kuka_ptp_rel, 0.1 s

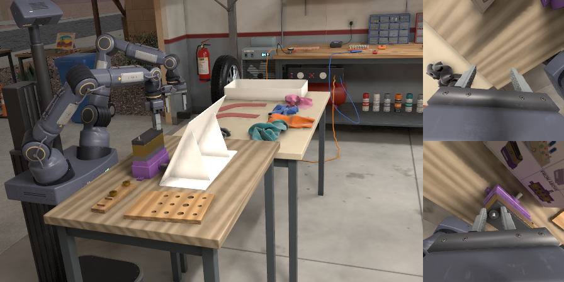R joints -29 49 32 71 -35 84 19, 422 121 174, 0 0 -100, 71 -71 0, 30. L joints -5 7 -22 95 -17 73 -57, 398 376 181, 0 0 -100, -71 -71 0, 74. Torso joints 510. Base. Camera 1300 -1497 723, -34 88 -33, 94 34 -6

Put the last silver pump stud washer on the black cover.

R: GRIP(32.5)
